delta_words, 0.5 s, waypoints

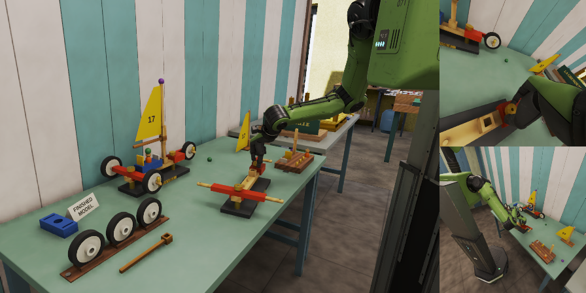R 156 393 1035, 3 100 -1, -31 2 95, 10, tips 17 30 125, 17 66 125, 6 45 70, -10 42 61. Base. Camera 493, 1 31 95, 100 -3 0

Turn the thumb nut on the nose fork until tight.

R left 1 near 1 tipaway 0 open 7t495496499i503505500m500500499 B500500500
